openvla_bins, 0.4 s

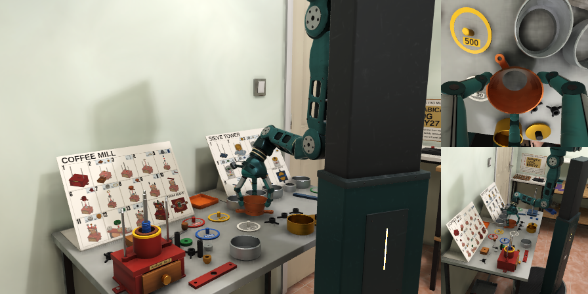R 124 195 1258, 2 98 17, 91 -8 40, 87, tips 0 -52 152, 45 26 153, -45 26 153. Base. Camera 481, -2 -98 -18

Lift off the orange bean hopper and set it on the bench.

128 138 130 128 128 128 123 128 133 127 123 126 127 132 126 127 128 128 128
